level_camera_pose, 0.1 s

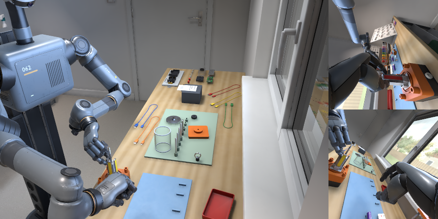R -135 619 587, 31 87 39, 55 -50 67, 18, tips 17 23 123, 26 70 125, 6 44 75, -13 40 67. L -232 648 792, 66 70 -26, 8 28 96, 8, tips 17 -29 123, 25 -63 125, 6 -44 75, -13 -40 66. Base. Camera 797, -2 49 87, 100 3 0
R466655397531587539555450567018t500500500i500500500m500500500r500500500 L442662448566570474508528596008t500500500i500500500m500500500r500500500 B500500500

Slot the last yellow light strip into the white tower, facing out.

Rm500500501 L442658449566570474508528596008r500499499
